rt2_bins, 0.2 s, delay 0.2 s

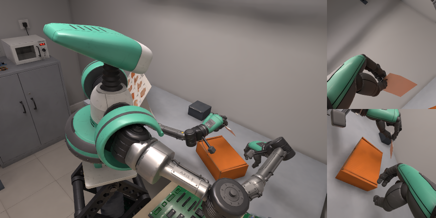R 550 -235 176, 13 5 -99, 23 97 8, 30, tips 15 25 124, 24 69 125, 6 70 125, -10 40 66, -21 39 60. L 553 -17 219, 81 31 -49, -52 1 -85, 0, tips 15 -40 124, 23 -52 125, 7 -51 125, -10 -43 56, -22 -42 51. Base. Camera -92 -680 843, 36 77 -54, 92 -39 5

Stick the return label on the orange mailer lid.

0 128 128 128 128 128 128 177 128 128 128 128 128 128 128 128 128 128 128 128 128 128 128 126 117 107 129 126 124 255 128 128 128 128 128 128 128 128 128 128 128 128 128 128 128 128 128 128
